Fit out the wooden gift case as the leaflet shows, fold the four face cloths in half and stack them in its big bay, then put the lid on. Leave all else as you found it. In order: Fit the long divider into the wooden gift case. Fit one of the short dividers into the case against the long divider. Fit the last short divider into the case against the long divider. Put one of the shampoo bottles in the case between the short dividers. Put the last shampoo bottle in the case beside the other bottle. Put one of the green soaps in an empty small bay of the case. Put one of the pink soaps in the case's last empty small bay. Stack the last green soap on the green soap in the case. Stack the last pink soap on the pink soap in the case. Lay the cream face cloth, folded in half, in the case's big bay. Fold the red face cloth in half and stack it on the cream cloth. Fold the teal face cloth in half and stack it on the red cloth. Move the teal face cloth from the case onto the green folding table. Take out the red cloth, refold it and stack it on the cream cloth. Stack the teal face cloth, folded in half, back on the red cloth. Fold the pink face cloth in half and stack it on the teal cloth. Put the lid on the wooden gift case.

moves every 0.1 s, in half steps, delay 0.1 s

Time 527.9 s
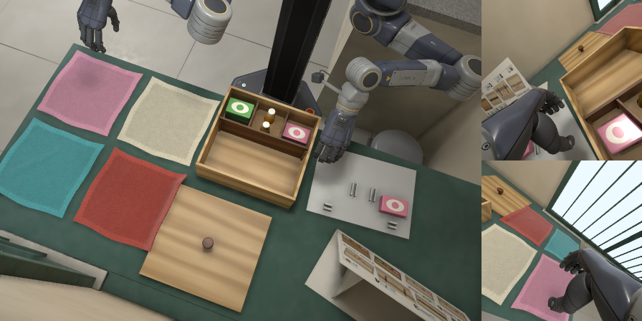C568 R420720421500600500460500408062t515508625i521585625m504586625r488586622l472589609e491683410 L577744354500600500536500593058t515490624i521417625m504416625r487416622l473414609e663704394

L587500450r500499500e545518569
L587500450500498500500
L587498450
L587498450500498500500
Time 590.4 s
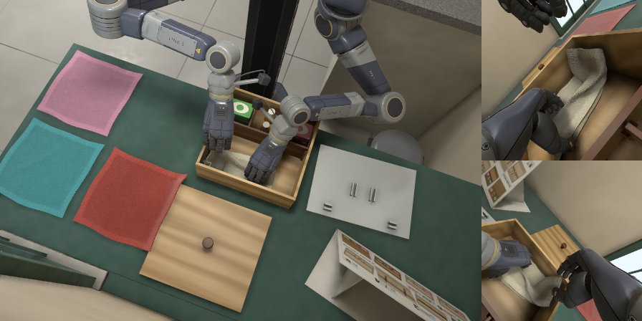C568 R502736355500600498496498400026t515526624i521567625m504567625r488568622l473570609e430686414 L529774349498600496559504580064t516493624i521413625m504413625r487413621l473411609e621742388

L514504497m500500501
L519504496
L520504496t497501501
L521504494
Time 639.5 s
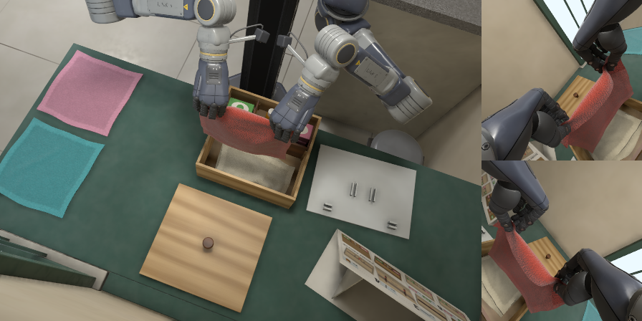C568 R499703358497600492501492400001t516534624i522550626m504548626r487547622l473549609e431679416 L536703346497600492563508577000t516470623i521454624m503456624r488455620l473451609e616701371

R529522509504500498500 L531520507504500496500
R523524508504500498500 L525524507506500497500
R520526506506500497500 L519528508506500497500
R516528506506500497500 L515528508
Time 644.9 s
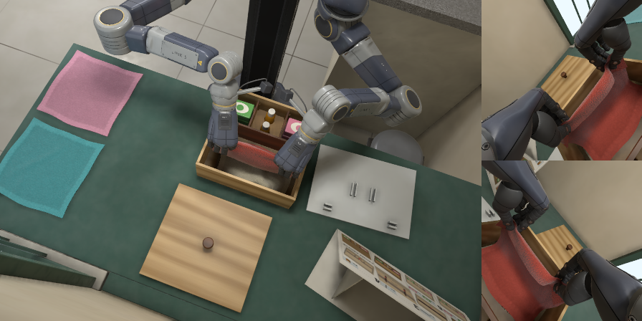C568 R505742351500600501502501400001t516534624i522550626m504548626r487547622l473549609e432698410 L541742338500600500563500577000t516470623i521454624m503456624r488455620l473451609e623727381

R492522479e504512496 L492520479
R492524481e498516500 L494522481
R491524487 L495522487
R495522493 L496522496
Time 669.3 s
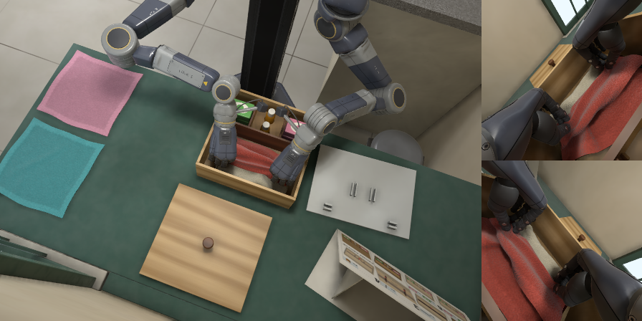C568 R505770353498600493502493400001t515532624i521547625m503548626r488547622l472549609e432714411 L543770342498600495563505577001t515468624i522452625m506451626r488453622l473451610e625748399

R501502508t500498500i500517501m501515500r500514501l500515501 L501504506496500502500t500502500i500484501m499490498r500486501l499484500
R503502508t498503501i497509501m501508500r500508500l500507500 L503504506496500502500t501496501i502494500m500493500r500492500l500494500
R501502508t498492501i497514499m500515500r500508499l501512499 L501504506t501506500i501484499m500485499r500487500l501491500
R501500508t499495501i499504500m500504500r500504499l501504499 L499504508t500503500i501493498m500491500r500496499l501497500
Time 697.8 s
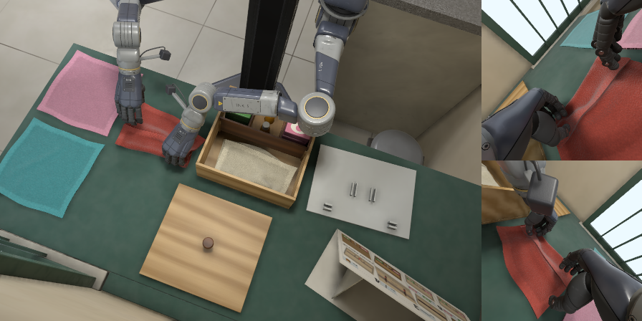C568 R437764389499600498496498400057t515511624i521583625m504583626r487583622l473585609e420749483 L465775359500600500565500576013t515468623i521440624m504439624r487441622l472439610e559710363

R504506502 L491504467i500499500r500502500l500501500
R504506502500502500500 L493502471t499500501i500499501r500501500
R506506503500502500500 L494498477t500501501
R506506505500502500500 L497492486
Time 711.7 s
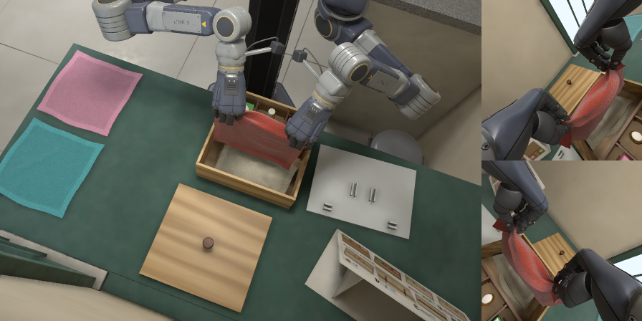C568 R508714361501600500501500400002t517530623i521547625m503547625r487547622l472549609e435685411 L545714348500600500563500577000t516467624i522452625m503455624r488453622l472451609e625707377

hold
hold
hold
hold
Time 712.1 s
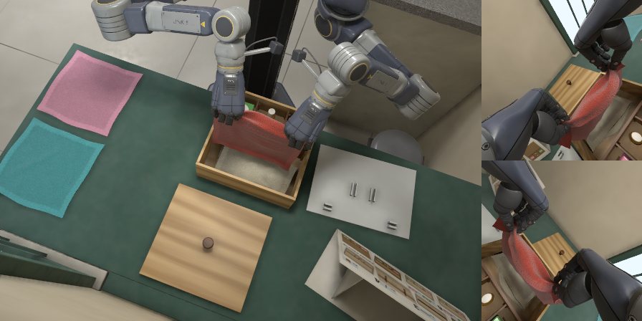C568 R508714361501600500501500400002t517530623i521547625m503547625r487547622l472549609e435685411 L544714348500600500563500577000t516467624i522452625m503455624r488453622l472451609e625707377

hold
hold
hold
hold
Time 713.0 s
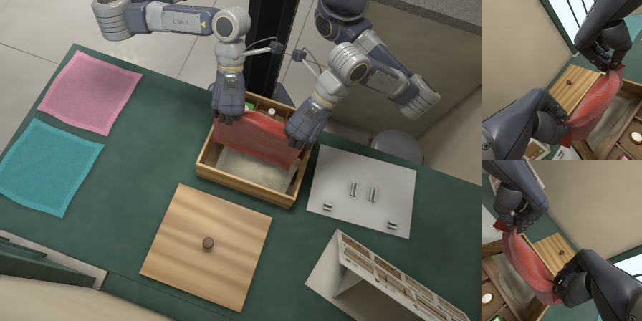C568 R508714361501600500501500400002t517530623i521547625m503547625r487547622l472549609e435685411 L544714348500600500563500577000t516467624i522452625m503455624r488453622l472451609e625707377

L500500504
R501502508 L501502508
R505506515 L505506513
R508508519 L508508517e515506512
R510512523 L512510521
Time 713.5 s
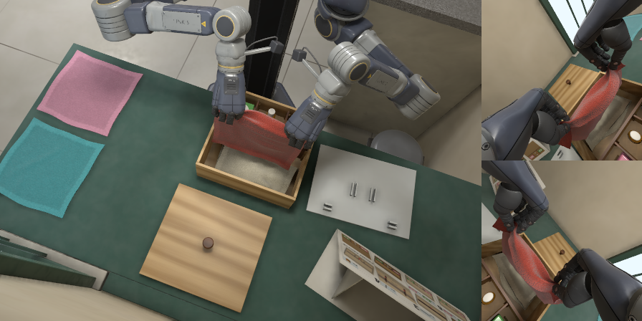C568 R508715362501600500501500400002t517530623i521547625m503547625r487547622l472549609e435685411 L545715350500600500563500577000t516467624i522452625m503455624r488453622l472451609e626708378

R512514525500500502500 L514514525
R513516527 L513516527
R515516528 L513514527
R513516527 L513514527
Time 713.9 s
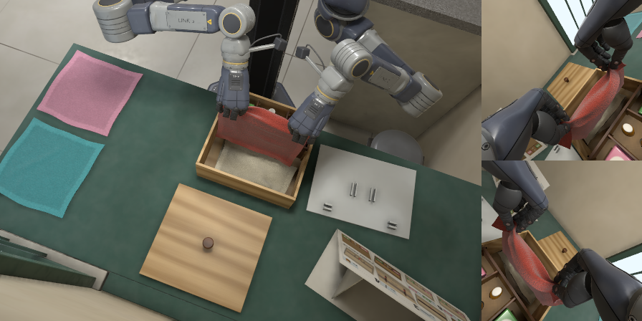C568 R511718368500600500501500400002t517531623i522547625m503547625r487547622l472549609e436686409 L548718354500600500563500577000t516467624i522452625m503455624r488453622l472451609e630711382

R512516525 L512518525
R508520519 L508520519
R503524508 L503524508
R498526500 L500526500500500500500
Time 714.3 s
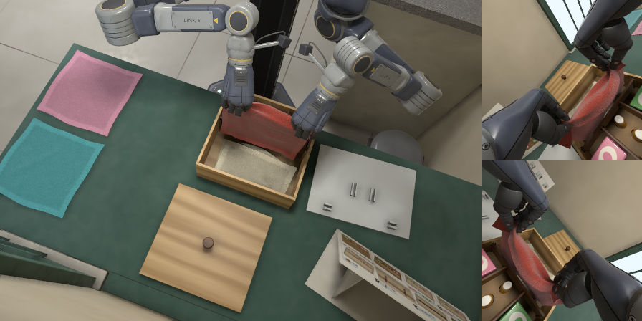C568 R514723372500600500501500400002t517531623i521547625m503547625r487547622l472549609e437688408 L551723359500600500563500577000t516467624i522452625m503455624r488453622l472451609e632716385

R493524489e494508503 L495522489
R490520481 L490518481
R488514475 L488514475
R489512473 L489512473e493504493
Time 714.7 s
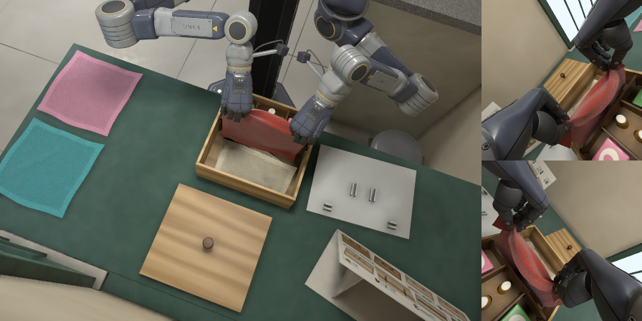C568 R512728368500600500501500400002t517530623i521547625m503547625r487547622l472549609e435690409 L549728355500600500563500577000t516467624i522452625m503455624r488453622l472451609e631719385

R488514475 L491514473e494502495
R490514477 L490514475
R490516477 L488516477
R490520477 L488518479
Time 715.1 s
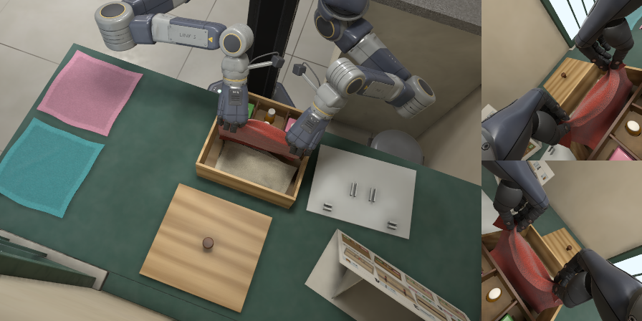C568 R510731362500600500501500400001t517530623i521547625m503547625r487547622l472549609e435693409 L547731349500600500563500577000t516467624i522452625m503455624r488453622l472451609e629720384

R488522479 L490520479
R490520479 L490520479
R490520479 L490522481
R490522481 L492522481
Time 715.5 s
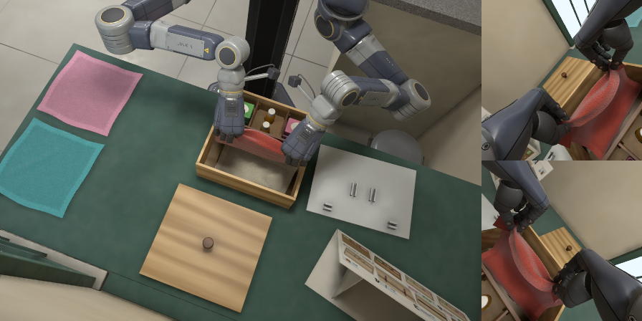C568 R508736357500600500501500400001t517530623i521547625m503547625r487547622l472549609e434696409 L545736344500600500563500577000t516467624i522452625m503455624r488453622l472451609e627723383

R490522481 L492520479
R490522479 L490520479
R490522479e500508500 L490522479
R490522479 L490522479
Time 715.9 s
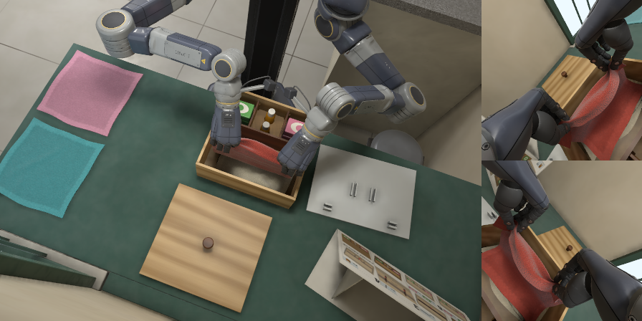C568 R506741352500600500501500400001t517531623i521547625m503547625r487547622l472549609e434699409 L543741339500600500563500577000t516467624i522452625m503455624r488453622l472451609e625726382

R490520481 L490520481e496506498
R490522481 L490520481
R490522481 L490522481
R492522483 L492522483
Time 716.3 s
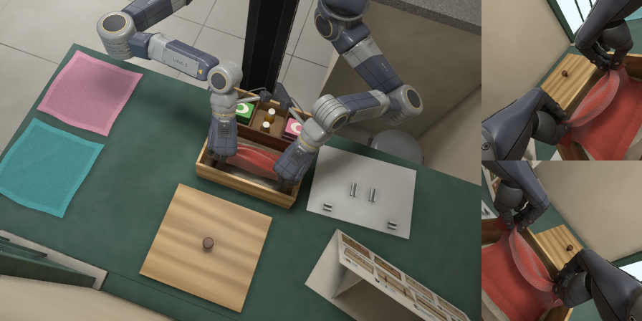C568 R504746347500600500501500400001t517531623i521547625m503547625r487547622l472549609e433702409 L541746334500600500563500577000t516467624i522452625m503455624r488453622l472451609e623727381

R495522493 L495520491
R498522504 L500522504
R502522516 L502524516
R504524522 L504524522
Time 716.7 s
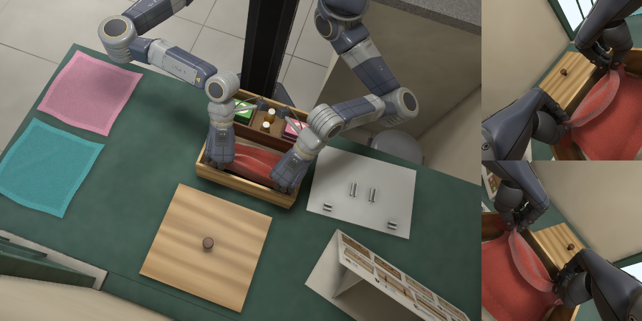C568 R504751345500600500501500400001t517531623i522547625m503547625r487547622l472549609e433705409 L541751332500600500563500577000t516467624i522452625m503455624r488453622l472451609e623731383

R504524524 L506522525498500500500
R506522525e496508504 L506522525
R507518527e498502502 L507518527
R507516531 L509514529
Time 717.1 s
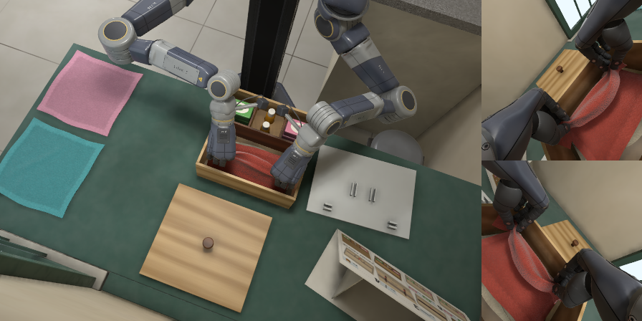C568 R505756350500600500501500400001t517531623i522547625m503547625r487547622l472549609e432707410 L542756337500600499563500577000t516467624i522452625m503455624r488453622l472451609e626735388

R509512533 L509512531e514510519
R511508533 L509510533e514508521
R511510533 L509510533e512510521
R509510531 L509510533
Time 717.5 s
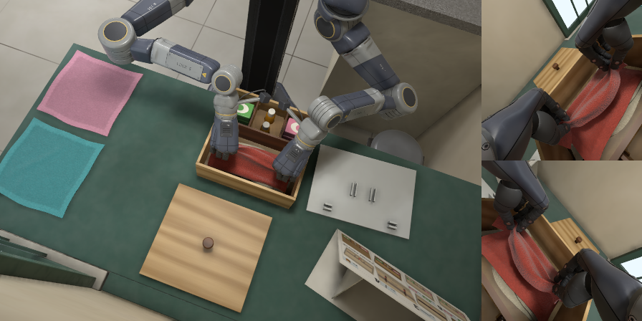C568 R507759357500600500501500400001t517531623i522547625m503547625r487547622l472549609e432708410 L544759344500600499563501577000t516467624i522452625m503455624r488453622l472451609e629737393

R509510531 L511510531
R509510531 L509510531
R508516525 L508514523
R505520515 L505520515
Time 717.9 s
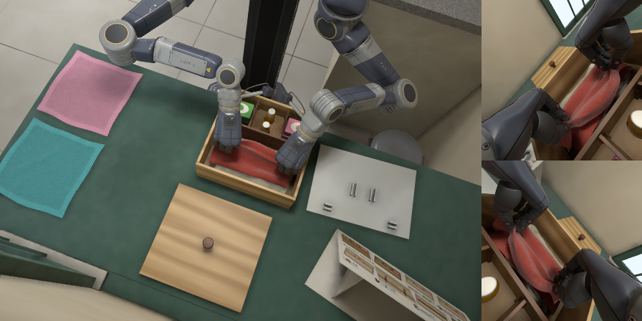C568 R509762363500600500501500400001t517531623i522547625m503547625r487547622l472549609e432710410 L546762350500600499563501577000t516467624i522452625m503455624r488453622l472451609e631741398

R500524502 L500524502
R495524493 L495524493
R493522489e500506502 L495522487
R493518487 L493518489
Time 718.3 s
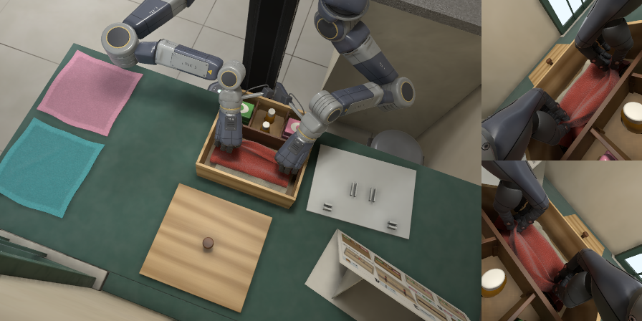C568 R509767363500600500501500400001t517531623i522547625m503547625r487547622l472549609e432713411 L546767349500600499563500577000t516467624i522452625m503455624r488453622l472451609e630743400

R495512489 L495512491
R497510494 L497508494
L498504496
R498502500
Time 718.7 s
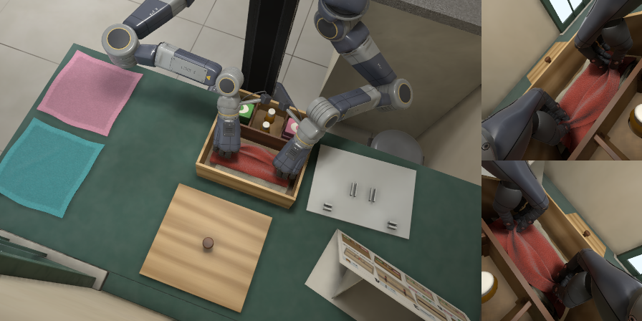C568 R508770360500600500501500400001t517531623i522547625m503547625r487547622l472549609e433714411 L545770347500600500563500577000t516467624i522452625m503455624r488453622l472451609e629744400

hold
hold
R500504504496500502500 L500504502498500502500
R500508504494500501500t502534485 L500508504494500503500t504464483
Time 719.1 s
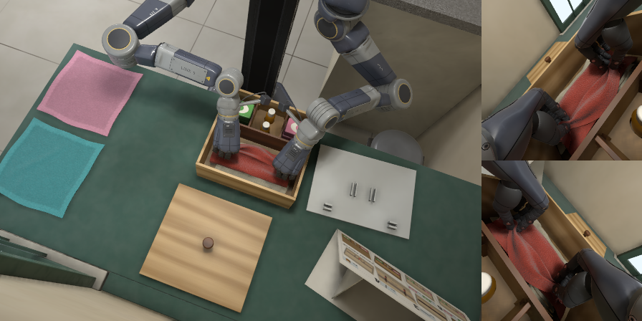C568 R508770360499600499501499400001t517531623i522547625m503547625r487547622l472549609e433714411 L545770347499600499563501577000t516467624i522452625m503455624r488453622l472451609e629744400

R502508504494498501500t501528490i498488494m501496497r500503500l499504501 L502508504t503471489i498513493m502504497r500497500l500497500
R502506504494500501500t499516497i499500499m501504499r500508500l499506500 L500504504496500502500t501484496i499500499m501496500r499494500l499495500
R500506504t498498501i500516501m500517500r500520502l500515500 L500504504t499503500i500487501m500486501r500487500l500483500
R500504504t498504501i501508500m501509500r500508500l500508500 L500504502498500500500t499498500i501493500m501491500r500492500l500493500
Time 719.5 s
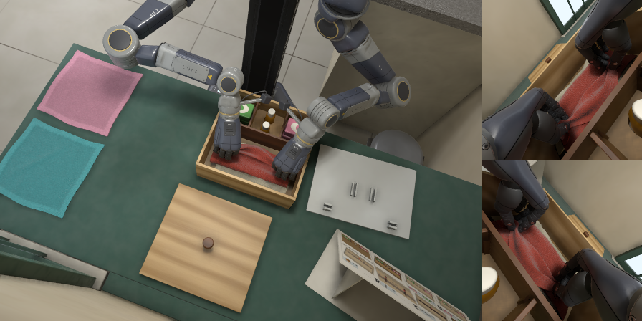C568 R509771361498600495501495400005t516534624i521554626m504554625r487555622l472555609e433715411 L545771348498600496563505577002t516465624i521446626m503448625r487447622l472444609e630746403

Rt498493501i501516499m501515500r501508499l501513500 L500504502t499507501i500486499m501485500r500487500l501489500
Rt498483500i500522498m501517500r500512499l501516500 Lt499517501i500478498m502479499r500487500l500488500
R498502500t499479499i500524497m500521499r500512499l500515500 Lt499523500i500475498m501478499r500483500
Rt499480499i500519498m500518499r500510500l500510500 Lt499522500i500479498m501479499r500489500l500489500
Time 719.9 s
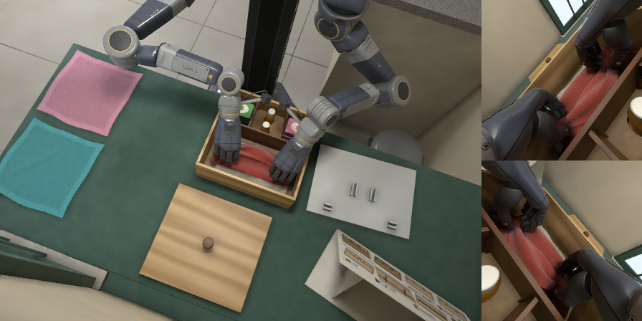C568 R509771361498600495501495400038t515522624i521577624m505574624r488570622l472574610e433715411 L546771348498600495563505577036t515477624i521425624m505427624r487431622l472429610e630747404

Rt499487499i500511499r500506500 L498502502t500516499i500487499m500486499r500493500l500493500
Rt499487499i500503501m500511500r500509500l500506500 Lt500513498i500491499m500488499r500494500l500492500
Rt500488499i500499502m499510500r500509500l501507500 Lt500513498i500491500m499489499r500492500l500492500
Rt501492500i500500502m499512499r500511500l500510500 Lt500514498i500489500m499488499r500487500l501492500
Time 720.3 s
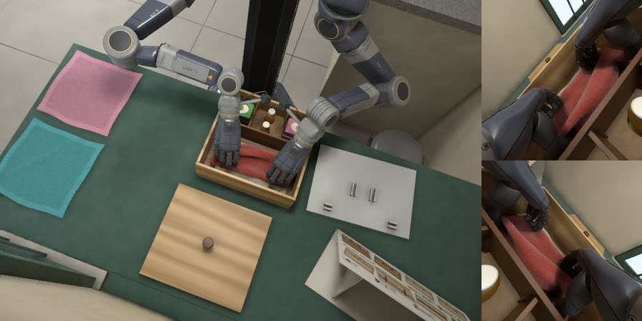C568 R508772361498600495501495400068t514504623i521586624m504588624r488580622l472582610e433715411 L545772348498600495563505577070t515496623i521411623m505410623r487421622l472419610e629747404

Rt501501501m499508500 Lt500502501m499492500r500488500
Rt501503502i500497501m500504501r500502500l500501499 L500498500t500493502i500507502m500501502r500499500l500500499
R500498500t500511502i500493501m500495502r500496500l500495500 L500496500t501479502i500518502m500509502r500505500
R500494500t501517500i500490500m500490501 L500494500t502469499i500524501m500514502
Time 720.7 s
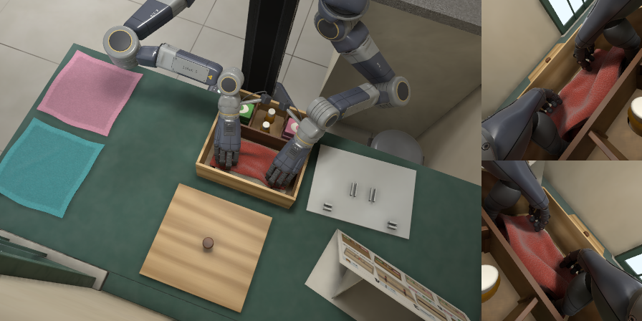C568 R509772361498600495501495400068t515506625i521584625m504594624r488585622l472585609e433715411 L545771348498600495563505577068t515493624i521412625m504407624r487415622l473416609e630747404

R498486502t501520499i500489499m500490500 L498486502t502465494i500522498m500513500
R498476502i500491499m500491500r500496500l500496500 L498476502t501478495i500516498m500512499r500507500l500506500e502484480
R498468500502498500500t500507499i500492499m500491500r500491500l500492500e498478498 L498468500502500500500t500493498i500509499m500511499r500512500l500512500e503476474
R500462500504498498500t499501499m500492500r500490500l500490500e498474498 L498462498504500498500t498522504i500489502m500502501r500502500l500502500
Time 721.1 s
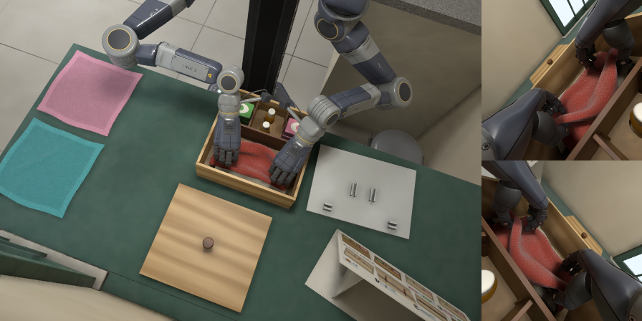C568 R508767360498600495502496400037t516525624i521571625m504582625r488578622l472580610e432713411 L545767347498600496563505577018t517462620i521435623m504423624r487423622l473422609e630744400

R498464498504500498500t499484501i500514501m500503501r500507500l500508500e500480498 L498464498t498531505i500478503m500490502r500490500l500492501
R498472498504500498500t499482501i500517501m500508500r500513500l500513500e500484498 L498472500502500498500l501490501
R498484500l501512499 L500484502i500490500
L500492502502500500500l500496499
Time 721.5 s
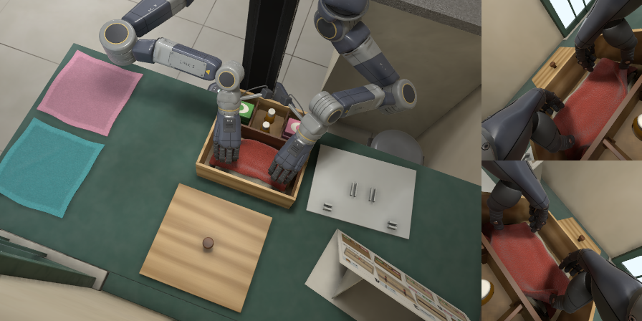C568 R508761360499600498502498400061t515509625i521585625m504586625r488586622l472588609e432709410 L545761347499600498563502577063t515492625i521414626m504414626r487414622l473414610e630740396

L500498502l499497499
hold
hold
hold
R500484504t500501500m500499500r500499500 L498484504t500498500i500502500m500501500
